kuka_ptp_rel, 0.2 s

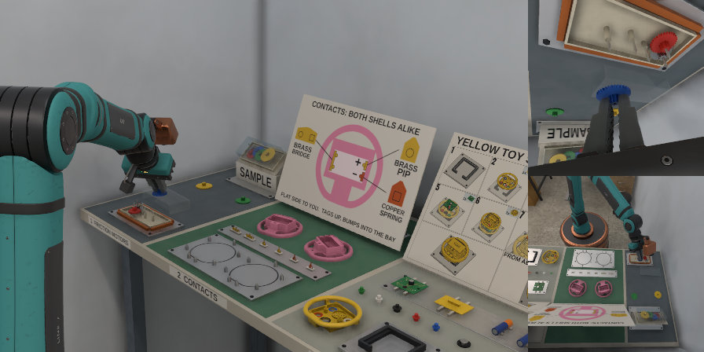R joints -50 7 104 -10 30 14, 579 597 886, 46 43 -78, -68 73 -1, 8. Camera -145 -917 1513, 53 78 -34, 83 -56 1

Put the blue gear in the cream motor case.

PTP_REL {A1 -2.00, A2 0.56, A3 0.58, A4 -2.43, A5 -0.87, A6 3.41}
GRIP(0.0)
